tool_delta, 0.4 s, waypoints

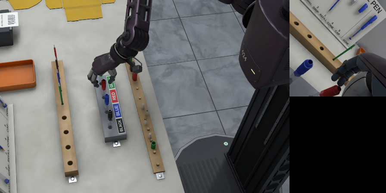R -70 1031 832, -1 100 6, -98 0 -22, 29, tips 13 19 104, 20 60 105, 5 61 106, -8 34 55, -18 33 49. Base. Camera 1146, 5 80 60, 100 -6 0

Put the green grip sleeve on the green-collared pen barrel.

R505496476t500500500i500500500m500501500r500500500l501500501 B500500500
